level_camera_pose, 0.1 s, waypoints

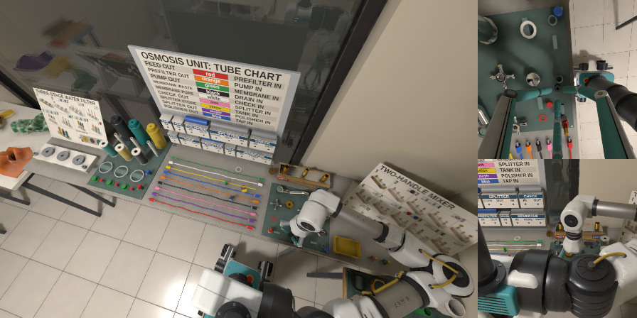R 235 929 157, 0 100 0, -79 0 -62, 27, tips 0 -20 200, 17 10 200, -17 10 200. Base. Camera 972, 0 86 51, 100 1 0
R559732289500600500421500438027t500500500i500500500m500500500 B500500500

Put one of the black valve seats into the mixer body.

R559734289500600500422500437027 B501500500
